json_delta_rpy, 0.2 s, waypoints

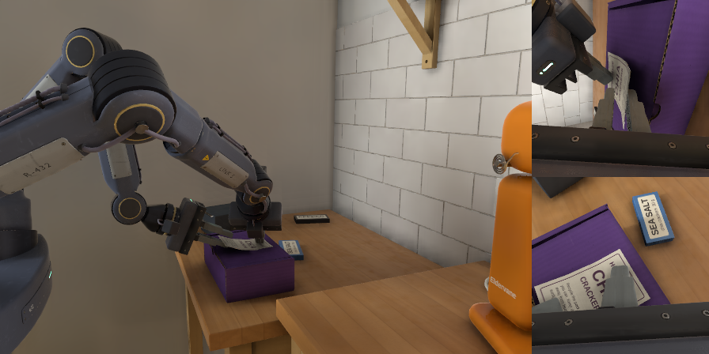R 623 68 91, 26 62 -74, 92 -38 0, 0. L 540 65 99, 91 4 -42, -42 -2 -91, 14. Base. Camera 376 -783 403, 29 94 -19, 95 -30 -1

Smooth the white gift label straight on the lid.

{"right": {"position": {"x": -0.1, "y": 0.2, "z": -1.6}, "rotation": {"roll": -0.1, "pitch": 0.1, "yaw": 0.0}}, "left": {"position": {"x": -14.6, "y": 0.0, "z": 3.3}}, "base": {"forward": -0.1, "left": -0.1, "turn_left": 0.0}}
